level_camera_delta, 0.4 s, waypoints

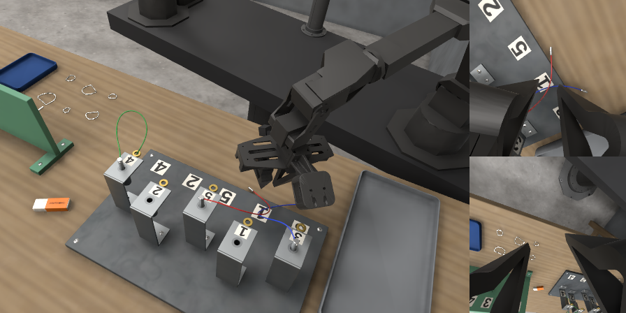R -221 357 789, 2 99 -16, 99 1 17, 46. L 91 476 342, -12 99 4, 96 10 27, 24. Camera 1408, 5 76 65, 100 -6 0

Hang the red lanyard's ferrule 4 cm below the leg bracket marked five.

R500500500500500500500 L508535488511472527500
